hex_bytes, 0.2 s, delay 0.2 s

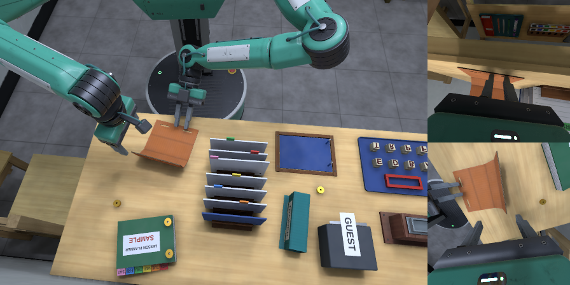R -236 628 304, 0 100 3, -29 3 -96, 77. L -119 750 407, -22 62 -75, 96 0 -28, 22. Base. Camera 768, -2 91 41, 100 2 0

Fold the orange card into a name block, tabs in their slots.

8C085285086B91D8076BE7AA7F67BE800800800CCE800800800
